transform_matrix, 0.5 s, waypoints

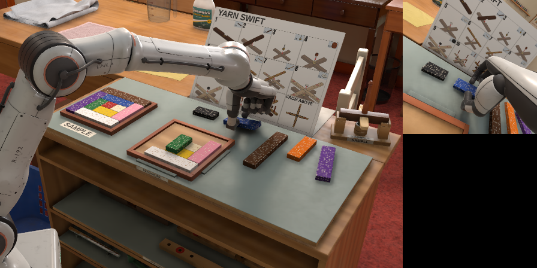R 722 321 889, 0 12 -99, 75 65 8, 15, tips 26 42 153, 24 91 158, 9 64 89, -14 61 79, -31 60 72. Base. Camera 287 -770 1563, 24 82 -52, 96 -27 1
matrix: -0.658 0.753 0.004 0.722 0.748 0.653 0.118 0.321 0.087 0.080 -0.993 0.889; gripper: 0.015; thumb: 0.026 0.042 0.153; index: 0.024 0.091 0.158; middle: 0.009 0.064 0.089; ring: -0.014 0.061 0.079; little: -0.031 0.060 0.072
base: 0.000 0.000 0.000

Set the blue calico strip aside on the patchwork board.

matrix: -0.657 0.754 0.001 0.722 0.746 0.650 0.148 0.321 0.111 0.098 -0.989 0.879; gripper: 0.000; thumb: 0.027 0.050 0.150; index: 0.025 0.084 0.155; middle: 0.009 0.063 0.090; ring: -0.015 0.061 0.080; little: -0.031 0.060 0.073
